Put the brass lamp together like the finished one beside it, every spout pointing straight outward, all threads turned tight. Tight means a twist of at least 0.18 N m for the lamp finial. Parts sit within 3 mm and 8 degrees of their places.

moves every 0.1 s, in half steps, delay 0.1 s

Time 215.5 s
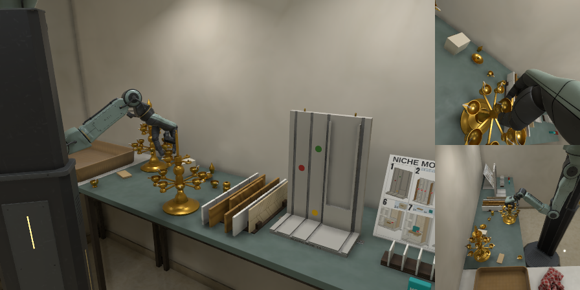C516 R442601598513597477585502553019t520529649i520582650m508554576r487552568e347579547

R501500502t500503500i500497500
R502498499t500499500i500501500
hold
Rt500499500i500501500
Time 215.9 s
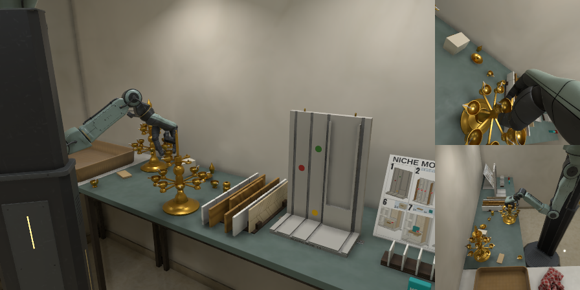C516 R442600598512597477585502552021t520528649i520582650m508554576r487552568e347579547

Ri500501500
Rt500497500i499503500
Rt500493500i499507500m500499504r500498503
Rt500494500i500506500m500499507r500497507
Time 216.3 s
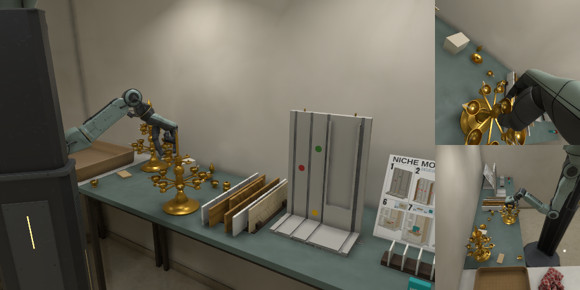C516 R442600598512597477585502552023t520527649i520584650m508554576r487552568e347579547

Rt500497500m500500507r500497508
Rm500500507r500498508
R498496501m500500507
R498482501t500498500i500502500r500500503
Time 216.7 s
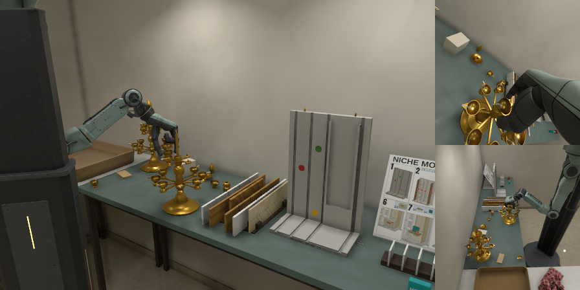C516 R442600598512597477585502552031t519522649i520590650m508553583r487549576e347579547

R500466500m500500504r500500502
R500458500500502500500
R495456504
R480454516500506500500i500501500
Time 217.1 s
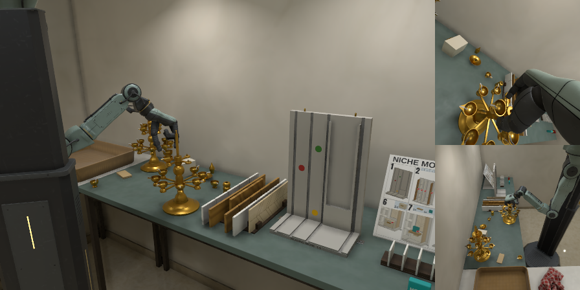C516 R442594598513597477586501552033t519520649i520592650m508552589r487548579e350579549

R461454528500512500500
R439474543498512501500
R424496555498512501500
R415516560499512498500
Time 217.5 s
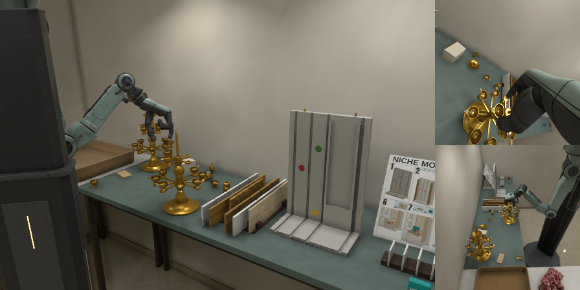C516 R434586604511597476589501546034t519520649i520593650m508553590r487548580e352579552

R412534559500510500500
R411548558501508502500
R408558557501506502500
R406566556501504502500
